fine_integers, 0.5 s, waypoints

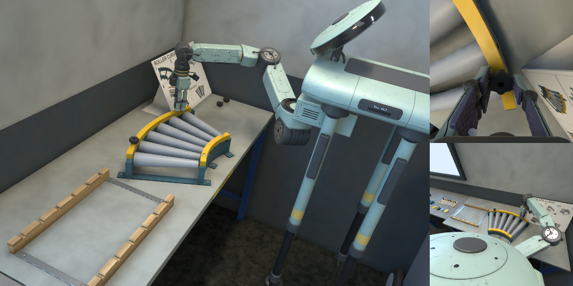R 749 -72 905, 0 0 -100, 80 -60 0, 33. Base. Camera 73 1287 1668, 28 -80 -53, -90 -41 14
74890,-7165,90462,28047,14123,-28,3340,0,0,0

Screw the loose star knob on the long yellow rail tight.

74802,-7173,90451,28008,14178,-31,4360,7,18,0
